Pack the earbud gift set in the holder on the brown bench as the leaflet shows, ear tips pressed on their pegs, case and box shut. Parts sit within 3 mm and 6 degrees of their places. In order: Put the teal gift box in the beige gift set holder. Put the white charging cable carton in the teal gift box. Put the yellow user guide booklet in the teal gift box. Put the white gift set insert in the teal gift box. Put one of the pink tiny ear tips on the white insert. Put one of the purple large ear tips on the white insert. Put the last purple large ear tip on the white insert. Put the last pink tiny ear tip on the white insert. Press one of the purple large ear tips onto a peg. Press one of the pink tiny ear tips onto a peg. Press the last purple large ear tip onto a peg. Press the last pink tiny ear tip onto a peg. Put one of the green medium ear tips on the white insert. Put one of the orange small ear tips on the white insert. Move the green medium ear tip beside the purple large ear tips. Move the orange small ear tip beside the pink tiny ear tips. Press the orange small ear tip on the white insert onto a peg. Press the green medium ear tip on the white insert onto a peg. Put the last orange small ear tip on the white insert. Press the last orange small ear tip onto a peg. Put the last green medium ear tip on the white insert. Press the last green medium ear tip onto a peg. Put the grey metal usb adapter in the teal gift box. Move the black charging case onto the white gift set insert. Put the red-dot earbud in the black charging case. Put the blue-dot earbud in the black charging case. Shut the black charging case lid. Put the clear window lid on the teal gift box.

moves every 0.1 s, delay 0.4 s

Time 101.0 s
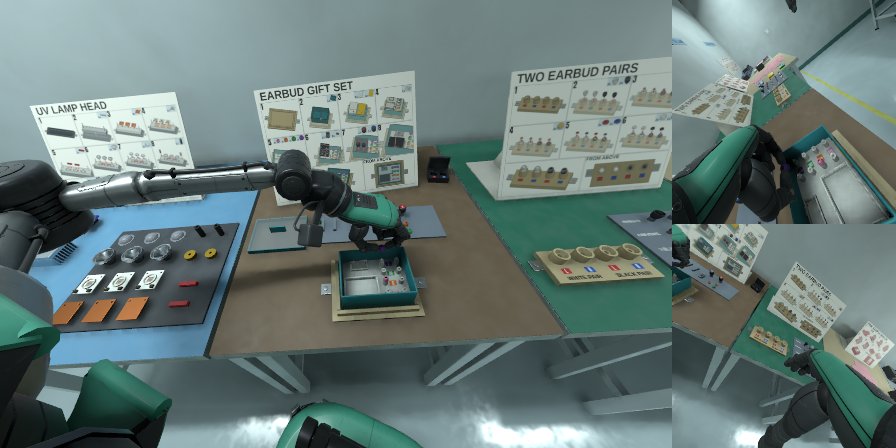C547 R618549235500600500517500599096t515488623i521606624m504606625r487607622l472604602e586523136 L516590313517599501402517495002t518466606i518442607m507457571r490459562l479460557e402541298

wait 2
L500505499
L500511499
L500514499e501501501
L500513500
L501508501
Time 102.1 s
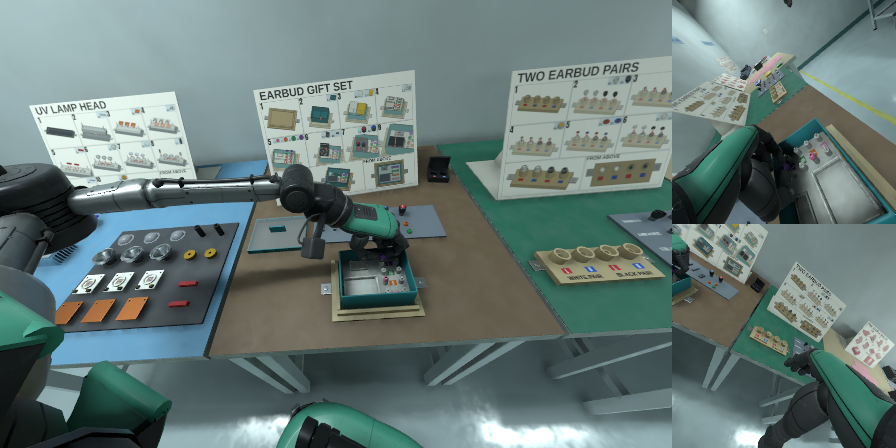C547 R618549235500600500517500599096t515488623i521606624m504606625r487607622l472604602e586523136 L516596313517599500402517496002t518466606i518442607m507457571r490459562l479460557e403541298

L500501500
hold
hold
hold
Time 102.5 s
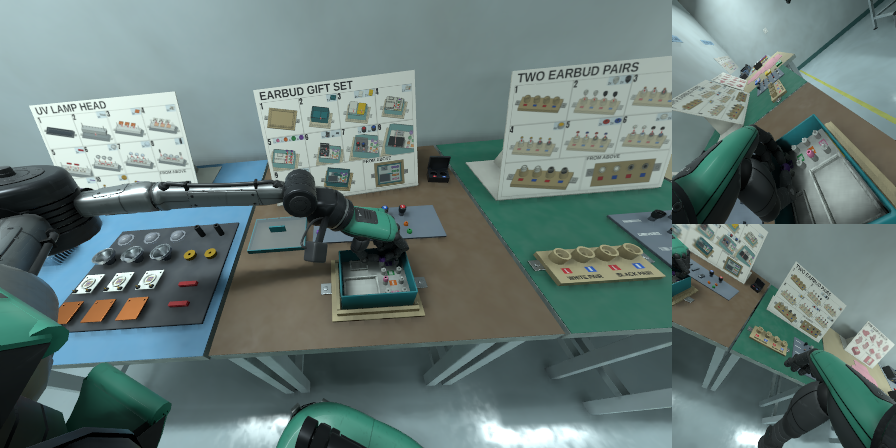C547 R618549235500600500517500599096t515488623i521606624m504606625r487607622l472604602e586523136 L517597313517599500402517496002t518466606i518442607m507457571r490459562l479460557e403542298

Lt499499500
Lt499500500i500501500
Lt500501500i500499500
Lt501502500i500498500
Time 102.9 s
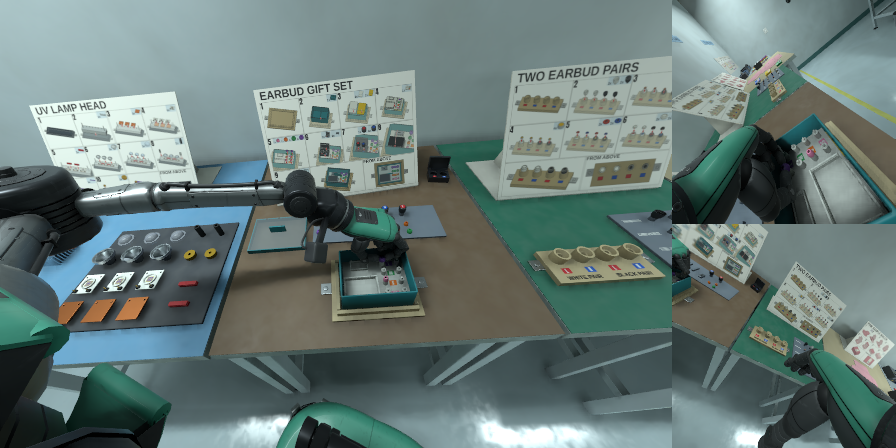C547 R618549235500600500517500599096t515488623i521606624m504606625r487607622l472604602e586523136 L517598313517599500402517496002t518466606i518442607m507457571r490459562l479460557e403542298

hold
hold
Lt500499500
Lt500499500
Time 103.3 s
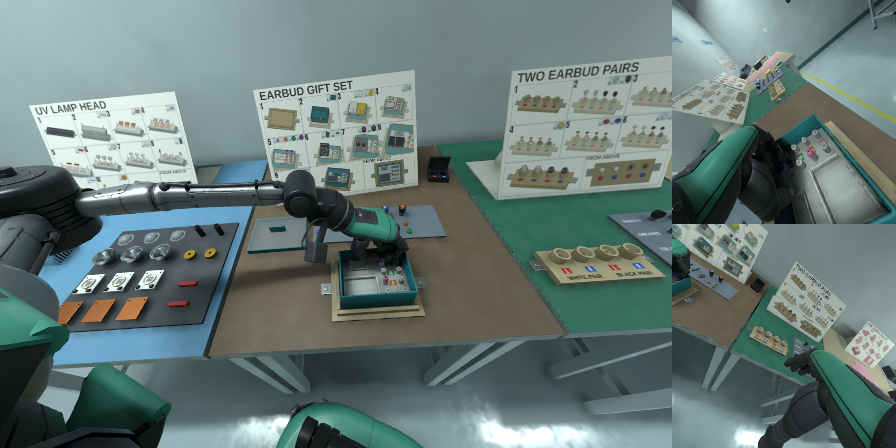C547 R618549235500600500517500599096t515488623i521606624m504606625r487607622l472604602e586523136 L517598313517599500402517496003t518467606i518441608m507457570r490459562l479460557e403542298

hold
hold
hold
hold
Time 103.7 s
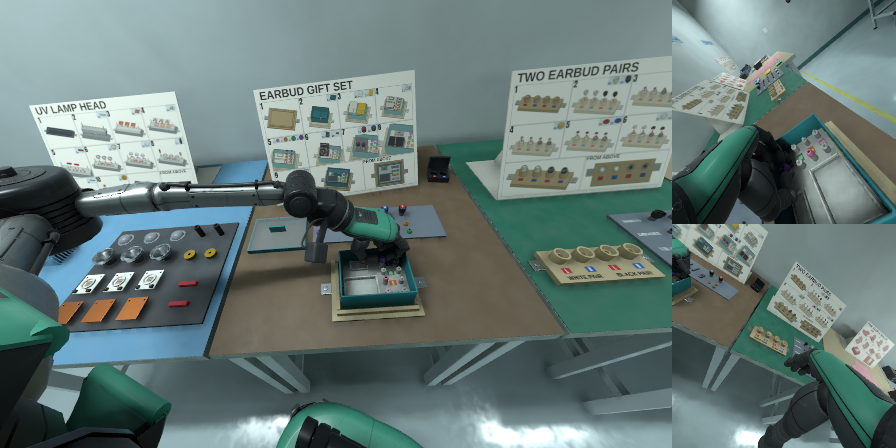C547 R618549235500600500517500599096t515488623i521606624m504606625r487607622l472604602e586523136 L517598313517599500402517496005t518468606i518440608m507457570r490459562l479460557e403542298

hold
L500499500
L500495500
L500488499
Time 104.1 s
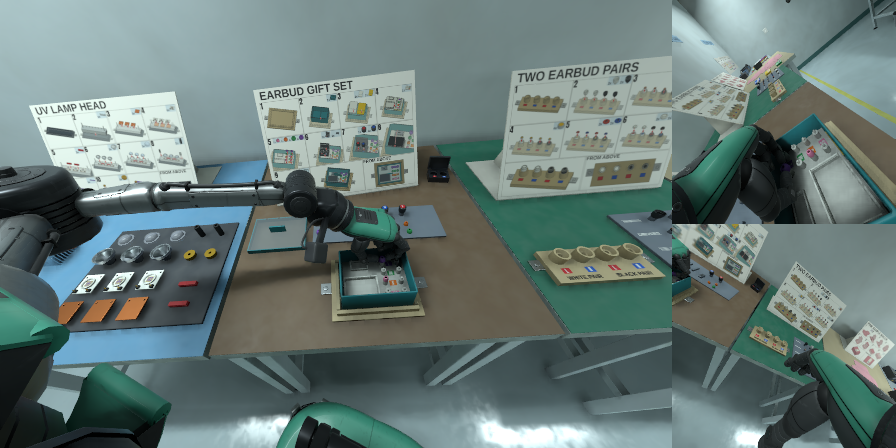C547 R618549235500600500517500599096t515488623i521606624m504606625r487607622l472604602e586523136 L517598313517599500402517496004t518468606i518440608m507457570r490459562l479460557e403542298

L500477500i500499500m500500501r500500501l500500501
L499469501500501500500t499502500i499497500m500500502r500500502l500500502
L494471505500505501500t499503500i499496500m500500503
L489478509500510502500r500500502
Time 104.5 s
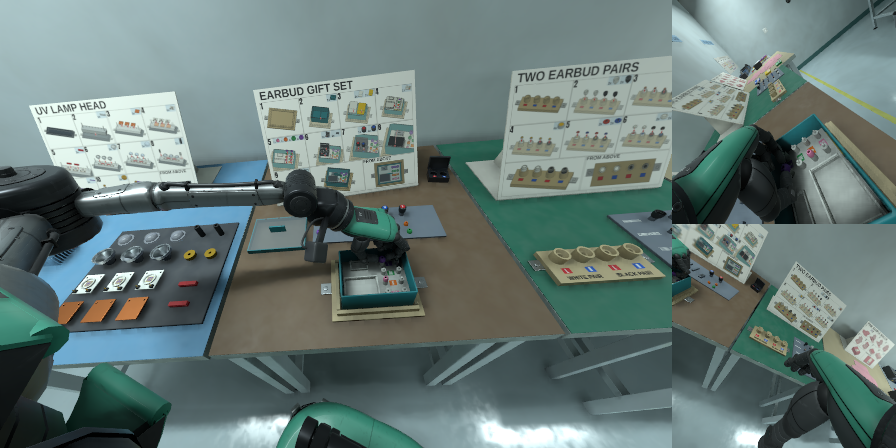C547 R618549235500600500517500599096t515488623i521606624m504606625r487607622l472604602e586523136 L517597313517599500402517496004t518468606i518440608m507457571r490459562l479460557e403542298

L485488514500515502500l500501501
L483495515500518502500
L482500516500519503500
L482500516501519503500r500500501e506499505
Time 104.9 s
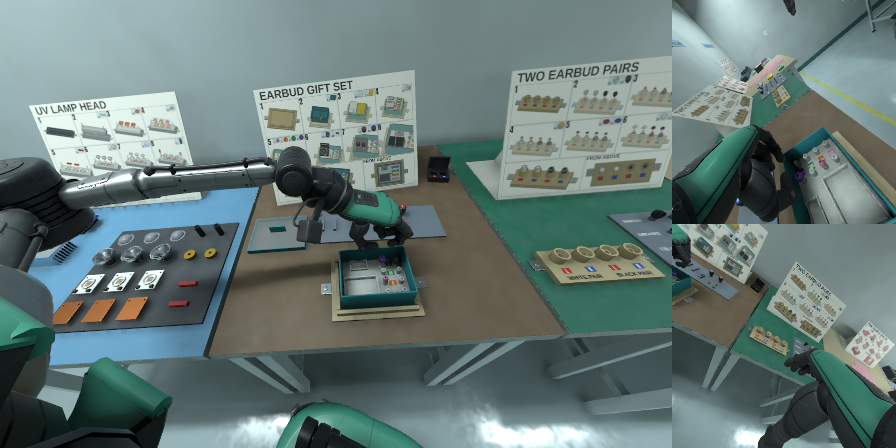C547 R618549235500600500517500599096t515488623i521606624m504606625r487607622l472604602e586523136 L516587314517599500401517498007t518469606i518437608m507457573r490459564l478460558e402539298

L482500515501520503500
L481500515501520503500
L481500515501519503500
L481500516502519502500
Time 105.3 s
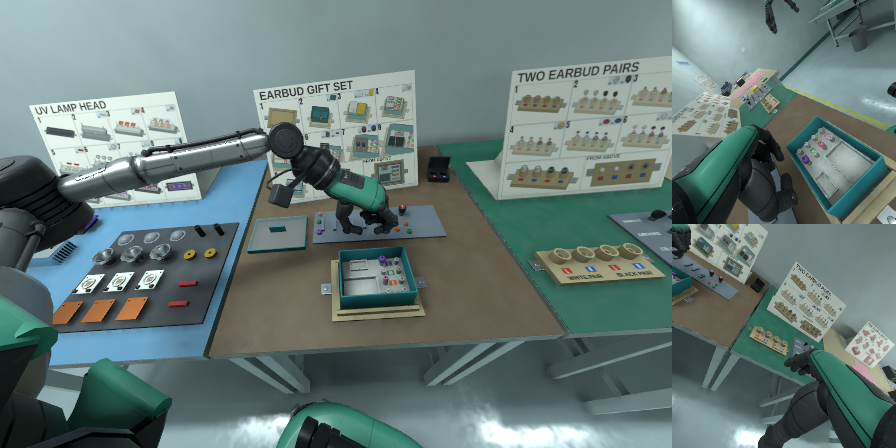C547 R618549235500600500517500599096t515488623i521606624m504606625r487607622l472604602e586523136 L508584320512599497404513524009t517471606i518436608m507457574r490459565l478461559e403539299

L482500515502519502500
L482500515501519503500
L481500515502519503500
L481500515502519502500
